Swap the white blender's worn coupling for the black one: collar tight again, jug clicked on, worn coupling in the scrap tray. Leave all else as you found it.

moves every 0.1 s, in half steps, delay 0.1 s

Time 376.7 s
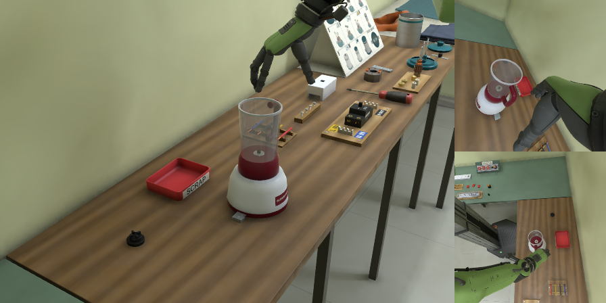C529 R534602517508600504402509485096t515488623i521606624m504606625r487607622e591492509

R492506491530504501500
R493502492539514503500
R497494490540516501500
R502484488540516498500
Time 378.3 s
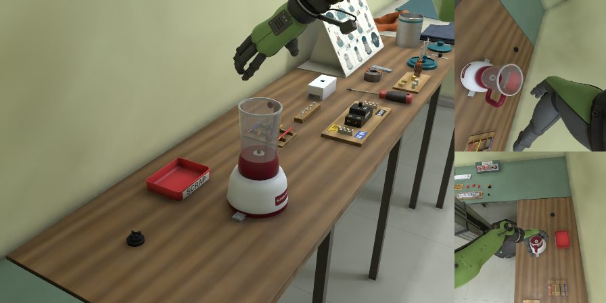C529 R524587505492573567411526462096t515488623i521606624m504606625r487607622e593492508

R464498456493498535500
R462508454494504533500
R458516454495508529500
R456526452498512522500
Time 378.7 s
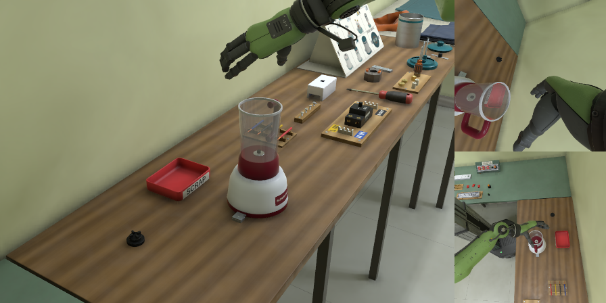C529 R516587496474573564408502460096t515488623i521606624m504606625r487607622e616522496

R455532454500512513500
R460536458502508504500
R466536463504506495500
R476528473503502492500
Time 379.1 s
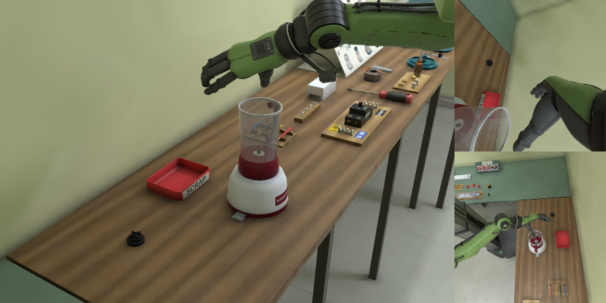C529 R507593487474570566406496467096t515488623i521606624m504606625r487607622e616555469

R485518483502500494500
R496510492
hold
hold
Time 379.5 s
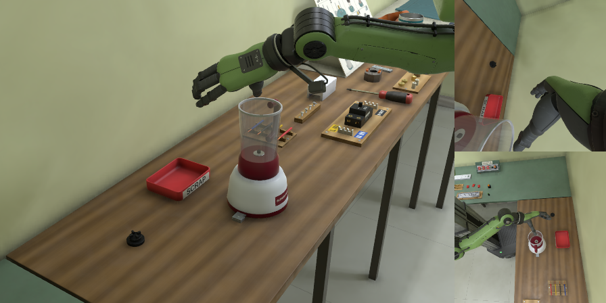C529 R504597483477570567405500468096t515488623i521606624m504606625r487607622e610564458

R500500500501500498500
hold
hold
hold
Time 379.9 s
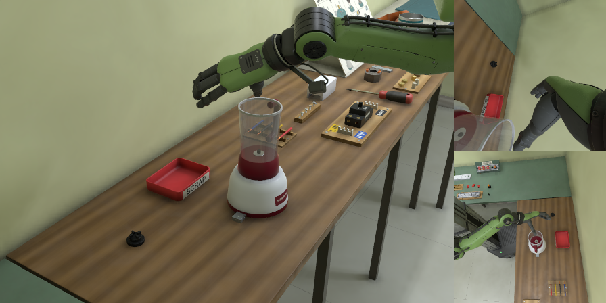C529 R504597484477570567405500468096t515488623i521606624m504606625r487607622e610564458

B492500495
B478500487
B468501481
R514494495 B469501482
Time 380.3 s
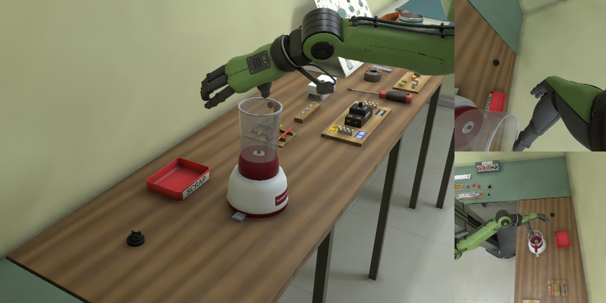C529 R510598484479571568405501470096t515488623i521606624m504606625r487607622e615564456

B481500490
hold
hold
hold
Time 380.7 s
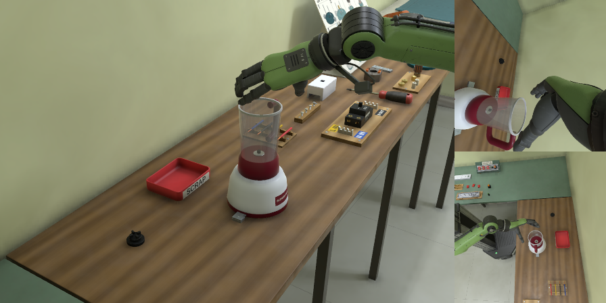C529 R523596484480570568404500472096t515488623i521606624m504606625r487607622e627564453

hold
hold
hold
hold
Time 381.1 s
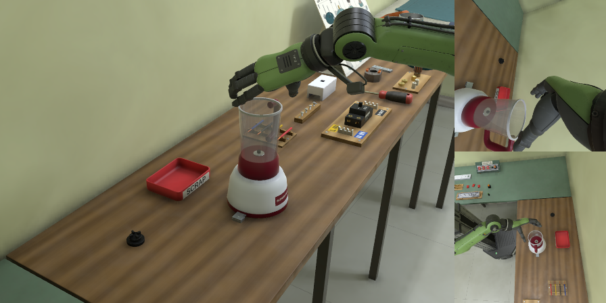C529 R522597484480570568404500472096t515488623i521606624m504606625r487607622e626564453

hold
hold
hold
hold
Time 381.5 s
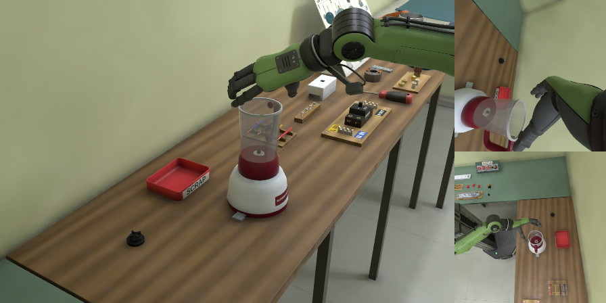C529 R521597484481570568404501472096t515488623i521606624m504606625r487607622e626564453

hold
hold
hold
hold
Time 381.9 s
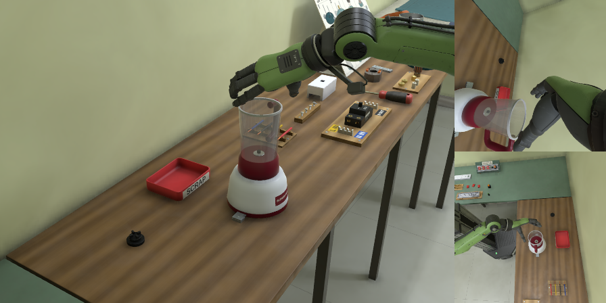C529 R521597484481570568404500472096t515488623i521606624m504606625r487607622e626564453

R500508503
R500520507
R495538514
R492552521
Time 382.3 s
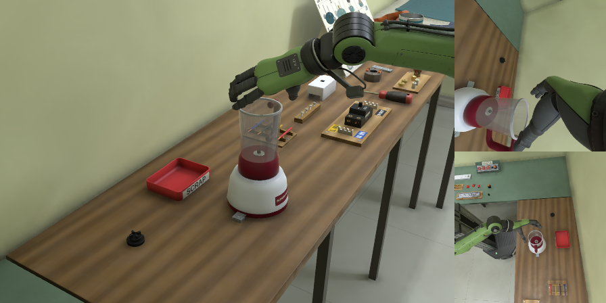C529 R521600485481570568404500472096t515488623i521606624m504606625r487607622e626564453

R491554523
R493548520499502502500
R497534515
R499522509
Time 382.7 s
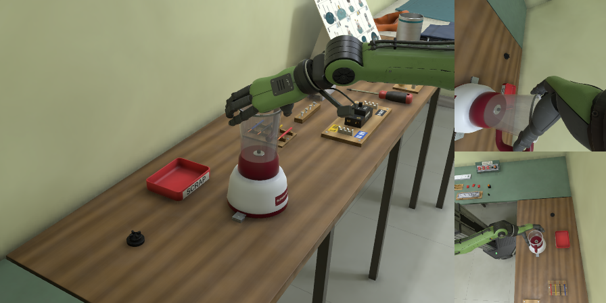C529 R520611490481571568404500473096t515488623i521606624m504606625r487607622e623566451

hold
hold
hold
R500504500t500505501i500495501m500495500r500495500
R500506500
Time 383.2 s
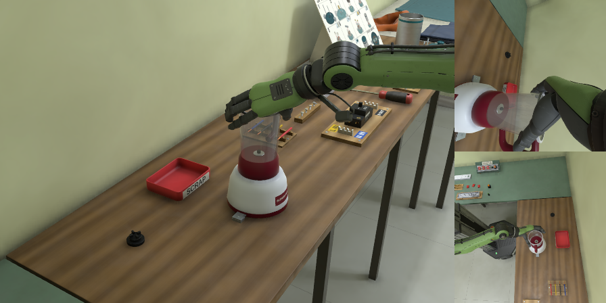C529 R519613491481571568404500473096t515488623i521606624m504606625r487607622e622567451

Ri500494501m500495500r500495500
R500502500t500506500i500494500m500495500r500495500
Rt500506500m500495500r500495500
Rt500506500i500496500m500495500r500495500
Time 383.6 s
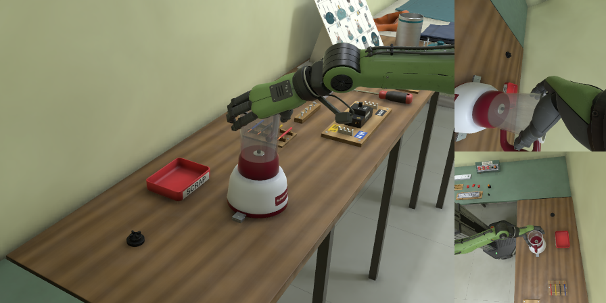C529 R519613491481571568404500473091t515494624i521598626m504600625r488601622e622567450

Ri500495500m500495500r500495500
Rt500500501i500495500m500495500r500495500
Ri500495500m500495500r500495500
Ri500501500m500495500r500495500
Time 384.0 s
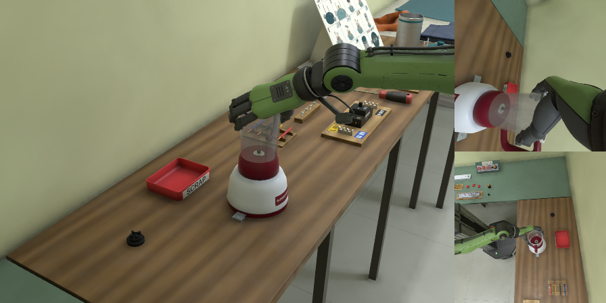C529 R519614491481571568404500473081t515498624i521593625m504594625r488594622e622567450

Rt500511501i500495501m500498500r500495500
R501498498t501536499i500482500m500492500
R500490500t503557490i499468497m500485498r500492500
R498482499t504561486i499463495m500481498r500490500
